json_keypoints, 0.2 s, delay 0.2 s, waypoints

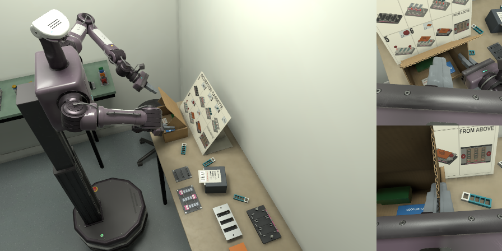R 508 -19 972, 91 -2 -41, -2 -100 0, 2. L 460 118 1148, 67 -39 -63, -51 -86 0, 0. Base. Camera 227 -1103 2236, 22 63 -75, 94 -33 0
{"right": {"points": [399.0, -17.3, 1021.2, 508.7, -8.0, 972.1, 508.3, -30.3, 972.0]}, "left": {"points": [379.8, 164.8, 1224.3, 454.9, 109.2, 1148.3, 465.0, 126.4, 1148.3]}, "base": [0.0, 0.0, 0.000]}

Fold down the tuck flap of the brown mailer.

{"right": {"points": [399.3, -17.8, 1020.5, 509.2, -9.0, 971.9, 508.8, -30.2, 971.8]}, "left": {"points": [411.8, 133.4, 1204.9, 485.8, 77.0, 1128.3, 496.1, 94.1, 1128.3]}, "base": [0.1, -0.2, 0.000]}
